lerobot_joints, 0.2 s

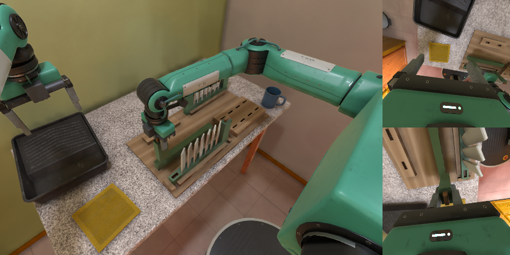R joints 87 4 -91 85 -93 89 -7, 554 102 164, 0 -1 -100, -100 3 0, 25. L joints 104 43 -89 77 98 -103 35, 680 320 352, 0 0 -100, 0 -100 0, 110. Torso joints 604. Camera 201 340 701, 45 -50 -74, -72 -70 3
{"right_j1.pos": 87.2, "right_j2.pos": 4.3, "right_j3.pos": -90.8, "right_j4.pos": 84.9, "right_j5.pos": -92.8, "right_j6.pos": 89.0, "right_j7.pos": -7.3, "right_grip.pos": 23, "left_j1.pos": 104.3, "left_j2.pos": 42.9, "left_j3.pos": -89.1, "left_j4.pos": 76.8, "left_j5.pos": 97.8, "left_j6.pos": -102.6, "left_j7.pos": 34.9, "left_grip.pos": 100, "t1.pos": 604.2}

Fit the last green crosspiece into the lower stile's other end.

{"right_j1.pos": 87.4, "right_j2.pos": 3.9, "right_j3.pos": -91.8, "right_j4.pos": 91.3, "right_j5.pos": -92.8, "right_j6.pos": 88.4, "right_j7.pos": -0.2, "right_grip.pos": 0, "left_j1.pos": 104.3, "left_j2.pos": 42.8, "left_j3.pos": -89.1, "left_j4.pos": 76.8, "left_j5.pos": 97.8, "left_j6.pos": -102.6, "left_j7.pos": 35.0, "left_grip.pos": 100, "t1.pos": 604.5}
